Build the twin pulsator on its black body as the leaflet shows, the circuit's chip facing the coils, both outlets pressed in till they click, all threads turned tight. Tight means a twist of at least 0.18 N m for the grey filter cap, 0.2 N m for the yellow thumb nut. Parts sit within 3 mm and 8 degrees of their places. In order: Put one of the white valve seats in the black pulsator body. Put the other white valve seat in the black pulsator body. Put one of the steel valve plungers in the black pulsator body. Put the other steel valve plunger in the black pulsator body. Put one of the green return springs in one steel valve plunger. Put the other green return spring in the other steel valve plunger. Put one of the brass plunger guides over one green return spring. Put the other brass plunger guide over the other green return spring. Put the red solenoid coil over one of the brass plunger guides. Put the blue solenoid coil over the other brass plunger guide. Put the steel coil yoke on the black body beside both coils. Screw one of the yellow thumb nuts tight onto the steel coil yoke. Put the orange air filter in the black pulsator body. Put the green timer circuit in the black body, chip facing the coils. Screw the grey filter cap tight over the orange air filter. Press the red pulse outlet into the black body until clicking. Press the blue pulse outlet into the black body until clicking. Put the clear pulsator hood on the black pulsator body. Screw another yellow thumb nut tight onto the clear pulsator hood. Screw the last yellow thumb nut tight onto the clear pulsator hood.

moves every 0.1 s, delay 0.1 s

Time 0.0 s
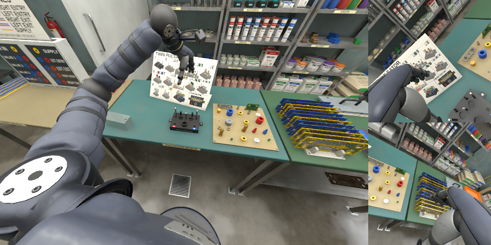C548 R606545301500600500545500589096t515488623i521606624m504606625r487607622l472604602e612495199 L502566378500600500454500411096t515512623i521394624m504394625r487393622l472396602e425561339 E528548

hold
R500497500 L500497500
R500490500e500491500 L500491500e500491500
R500482500e500482500 L500482500e500482500
R500476499e500477500 L500475499e500477500
R500473499e499477500 L499473499e501476501
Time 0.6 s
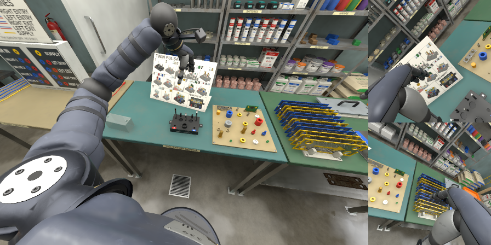C548 R606544300500600500545500589096t515488623i521606624m504606625r487607622l472604602e611495199 L502565378500600500455500411096t515512623i521394624m504394625r487393622l472396602e426560339 E528548

R500476500e499478500 L500476500e501478500
R500479500e500479500 L500479500e500479500
R500483500e501480500 L500483500e499481499
R500489500e501484500 L500490500e498486499
Re501493501
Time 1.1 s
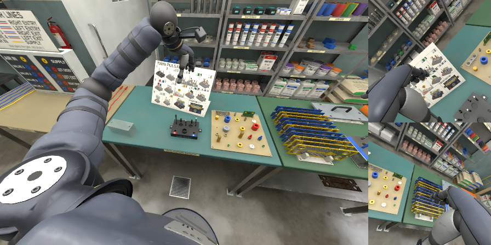C548 R606545301500600500545500589096t515488623i521606624m504606625r487607622l472604602e611495199 L502565378500600500454500411096t515512623i521394624m504394625r487393622l472396602e425561339 E528548

hold
R500501500
hold
hold
B500500505
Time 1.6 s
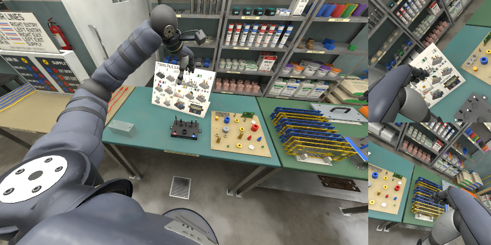C548 R606545300500600500545500589096t515488623i521606624m504606625r487607622l472604602e612495199 L502566378500600500454500411096t515512623i521394624m504394625r487393622l472396602e425561339 E528548

B501500519
R499499501 B503500538
L497500501 B504500554
R497500503 B504500562
R498500502 B504500562
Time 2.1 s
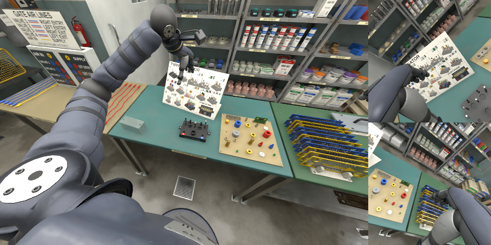C548 R606545301500600500545500589096t515488623i521606624m504606625r487607622l472604602e611495199 L501566378500600500455500411096t515512623i521394624m504394625r487393622l472396602e425561338 E528548

B504500556
B503500544
B502500527
L502500499 B503500512
R502500498 L503500499 B509500513
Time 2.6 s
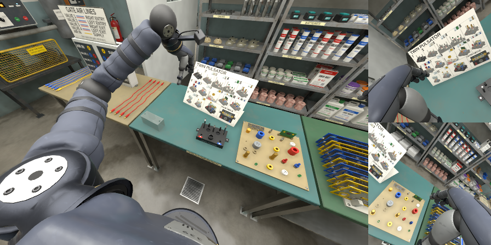C548 R606545301500600500545500589096t515488623i521606624m504606625r487607622l472604602e612494200 L502566378500600500454500411096t515512623i521394624m504394625r487393622l472396602e425561339 E528548

R502500499 L502500500 B519500529
L500501503 B530501548
R499502507 L498503506 B537502561
B541502566
B540502564
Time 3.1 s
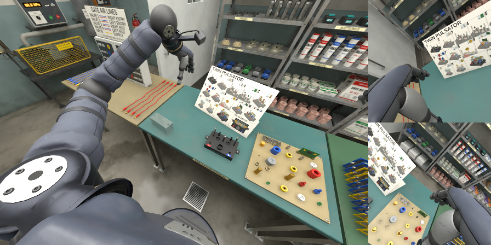C548 R606546301500600500545501589096t515488623i521606624m504606625r487607622l472604602e611495199 L501566378500600500455500411096t515512623i521394624m504394625r487393622l472396602e425561338 E528548

B536502558
B528502547
B518501529
L500498498 B508500511
R500498495 L501498497
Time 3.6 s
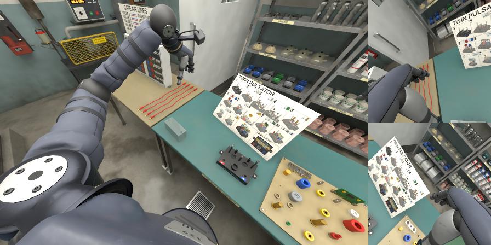C548 R606546301500600499545501589096t515488623i521606624m504606625r487607622l472604602e612494198 L502566378500600500454500411096t515512623i521394624m504394625r487393622l472396602e425561337 E528548

hold
hold
hold
L500501502
hold
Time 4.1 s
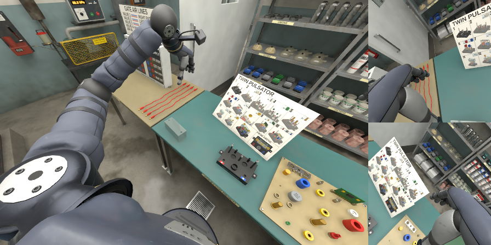C548 R606545300500600500545500589096t515488623i521606624m504606625r487607622l472604602e612495199 L502566378500600500454500411096t515512623i521394624m504394625r487393622l472396602e425561339 E528548

hold
hold
E491500
E469501
E438503
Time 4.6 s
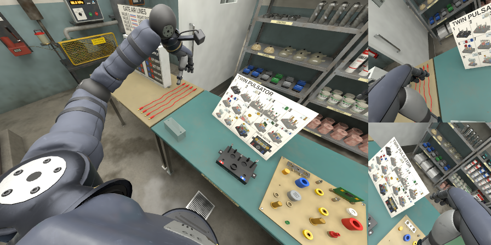C548 R603545304500600500542500591096t515488623i521606624m504606625r487607622l472604602e613495203 L497566378500600500458500409096t515512623i521394624m504394625r487393622l472396602e421561336 E525548

E404504
E376505
E358506
E352506
E358506
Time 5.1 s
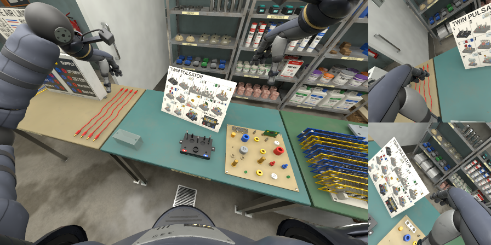C550 R541545351500600500481500598096t515488623i521606624m504606625r487607622l472604602e608494275 L411565348500600500519500402096t515512623i521394624m504394625r487393622l472396602e375560269 E489550

E376505
E405504
E442503
hold
hold
